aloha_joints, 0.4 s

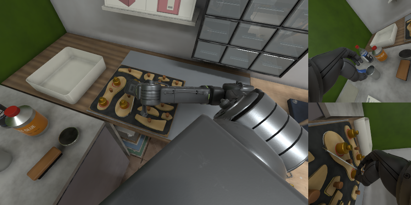R joints 14 53 -40 129 3 -69 19, 471 -239 87, 36 -44 -82, 85 52 10, 0, tips 14 33 91, 16 44 92, 6 37 59, -8 34 53, -18 33 48. L joints 36 121 -49 140 57 -14 49, 400 339 282, 33 -9 -94, -91 24 -34, 30, tips 13 -18 105, 20 -61 106, 6 -61 106, -8 -34 55, -18 -33 50. Torso joints 843. Base. Head -40 56. Camera 106 -45 601, 43 -36 -83, -64 -77 0
[0.635, 2.115, -0.847, 2.446, 1.002, -0.243, 0.856, 0.37, 0.013, -0.018, 0.105, 0.020, -0.061, 0.106, 0.006, -0.061, 0.106, -0.008, -0.034, 0.055, -0.018, -0.033, 0.050, 0.245, 0.921, -0.703, 2.247, 0.044, -1.204, 0.326, 0.00, 0.014, 0.033, 0.091, 0.016, 0.044, 0.092, 0.006, 0.037, 0.059, -0.008, 0.034, 0.053, -0.018, 0.033, 0.048, 0.843, 0.000, 0.000, 0.000, -0.700, 0.978]

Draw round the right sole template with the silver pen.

[0.632, 2.113, -0.845, 2.444, 1.002, -0.244, 0.855, 0.38, 0.013, -0.018, 0.105, 0.020, -0.062, 0.105, 0.006, -0.061, 0.106, -0.008, -0.034, 0.055, -0.017, -0.033, 0.050, 0.230, 0.995, -0.665, 2.164, 0.029, -1.040, 0.347, 0.00, 0.015, 0.034, 0.090, 0.016, 0.043, 0.092, 0.005, 0.037, 0.059, -0.008, 0.034, 0.054, -0.018, 0.033, 0.048, 0.843, 0.000, 0.000, 0.000, -0.697, 0.978]
